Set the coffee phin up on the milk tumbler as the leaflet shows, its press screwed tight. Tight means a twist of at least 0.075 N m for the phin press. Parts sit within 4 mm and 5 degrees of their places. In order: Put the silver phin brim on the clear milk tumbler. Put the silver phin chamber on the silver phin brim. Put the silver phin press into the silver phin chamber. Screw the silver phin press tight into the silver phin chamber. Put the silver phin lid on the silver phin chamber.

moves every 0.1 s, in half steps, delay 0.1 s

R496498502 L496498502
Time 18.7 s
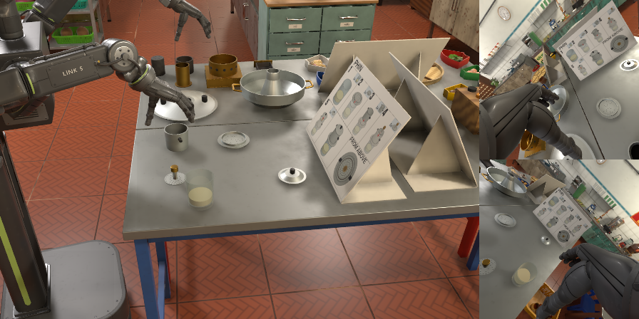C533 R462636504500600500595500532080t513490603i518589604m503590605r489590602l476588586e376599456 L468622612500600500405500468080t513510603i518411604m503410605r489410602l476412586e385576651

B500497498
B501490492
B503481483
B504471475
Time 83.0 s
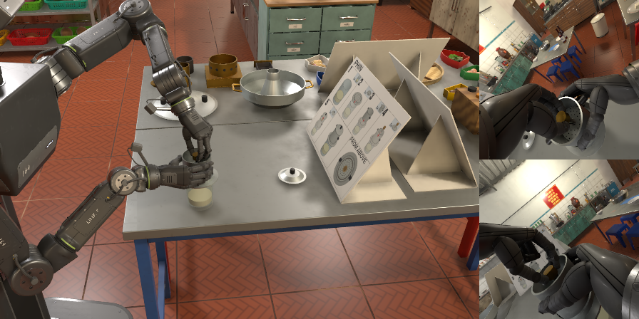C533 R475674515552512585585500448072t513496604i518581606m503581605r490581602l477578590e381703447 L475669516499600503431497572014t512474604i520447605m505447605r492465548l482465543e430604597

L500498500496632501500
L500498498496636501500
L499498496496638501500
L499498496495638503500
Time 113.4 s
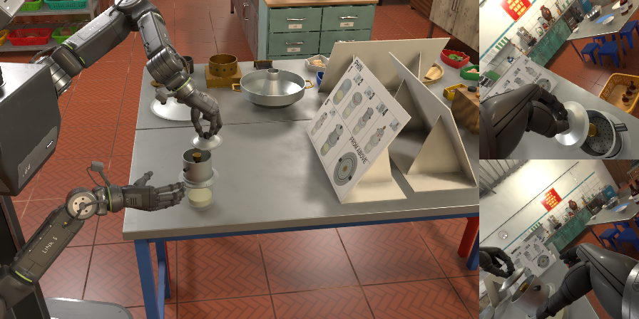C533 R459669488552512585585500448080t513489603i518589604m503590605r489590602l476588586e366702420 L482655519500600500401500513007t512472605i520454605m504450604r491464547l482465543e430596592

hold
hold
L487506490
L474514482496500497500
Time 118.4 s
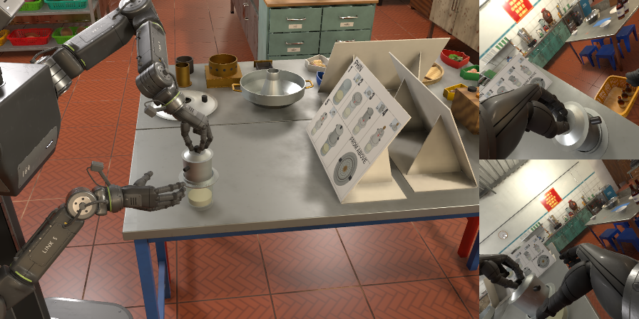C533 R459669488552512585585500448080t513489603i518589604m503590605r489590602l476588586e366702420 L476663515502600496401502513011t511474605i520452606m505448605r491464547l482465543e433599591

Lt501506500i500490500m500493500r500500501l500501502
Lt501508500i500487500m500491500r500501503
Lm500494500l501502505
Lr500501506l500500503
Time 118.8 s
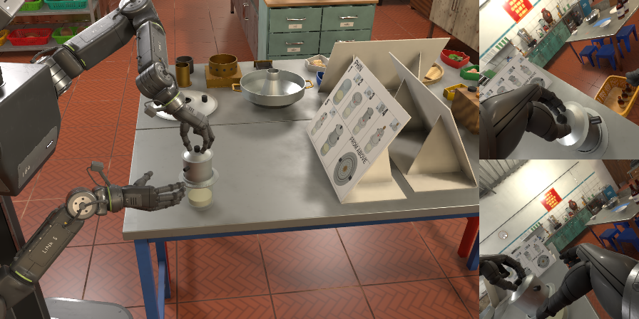C533 R459669488552512585585500448080t513489603i518589604m503590605r489590602l476588586e366702420 L476663515502600496401502513026t512480605i520442606m505440605r491465549l481466544e433599591

Ll500500502
Lm501500500r500500503l500500501
Lr500500502l500500501
hold
Ll500500501
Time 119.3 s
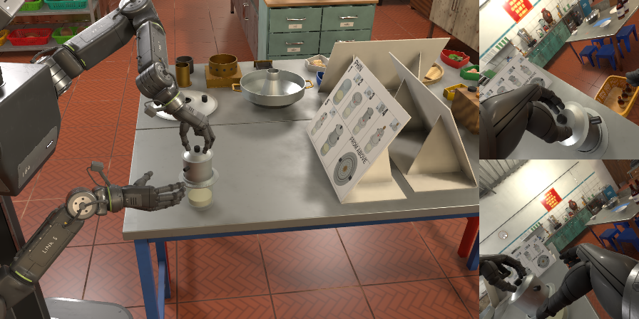C533 R459669488552512585585500448080t513489603i518589604m503590605r489590602l476588586e366702420 L476663515502600496401502513031t512483605i520439606m506439605r491466555l481466548e433599591

Ll501500501
L498492500
L498476500l501500501
L498454498e486476500
L498428498e480464501
L496406497e474460500
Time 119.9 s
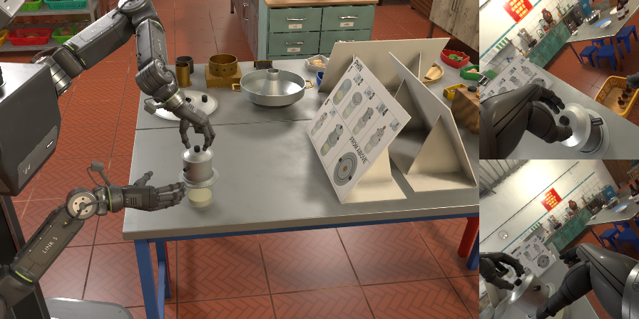C533 R459669488552512585585500448080t513489603i518589604m503590605r489590602l476588586e366702420 L476660515502600496401502513031t512483605i520438606m506439605r491466555l482467549e432597591

L496396499l500501501e471460502
L496400499
L498416500
L498440498
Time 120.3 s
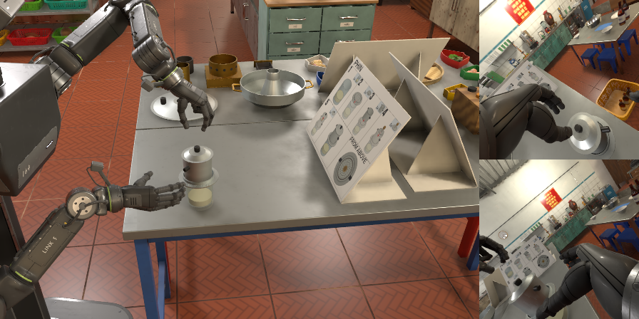C533 R459669488552512585585500448080t513489603i518589604m503590605r489590602l476588586e366702420 L476644515502600496401502513031t512483605i520438606m506439605r491466555l482467550e427591591

L498466498
hold
hold
hold
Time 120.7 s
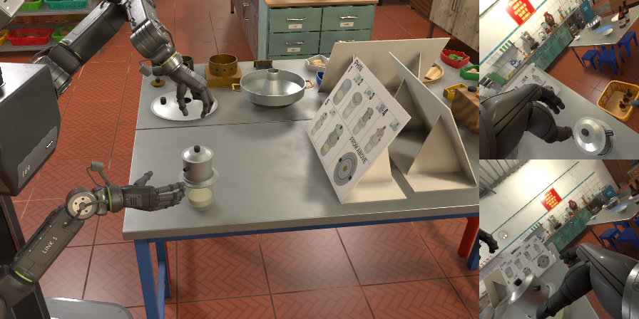C533 R459669488552512585585500448080t513489603i518589604m503590605r489590602l476588586e366702420 L476637515502600496401502513031t512483605i520438606m506439605r491466555l482468550e426589591

hold
hold
hold
hold
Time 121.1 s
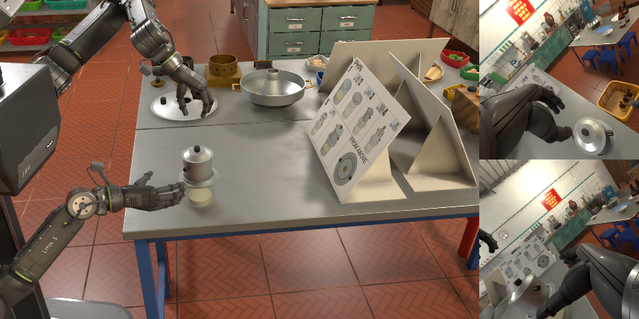C533 R459669488552512585585500448080t513489603i518589604m503590605r489590602l476588586e366702420 L476637515502600496401502513031t512483605i520438606m506439605r491466555l482468550e426589591

hold
hold
hold
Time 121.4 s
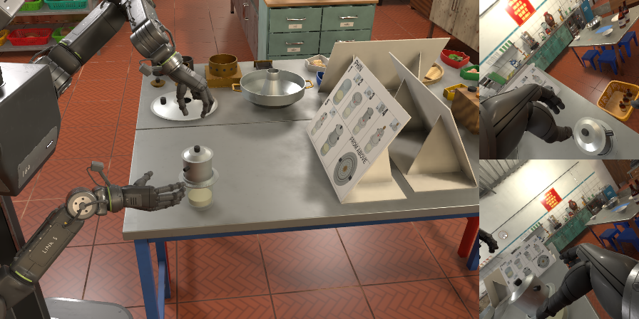C533 R459669488552512585585500448080t513489603i518589604m503590605r489590602l476588586e366702420 L476637515502600496401502513031t512483605i520438606m506439605r491466555l482468550e426589591

hold
hold
hold
hold
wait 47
done
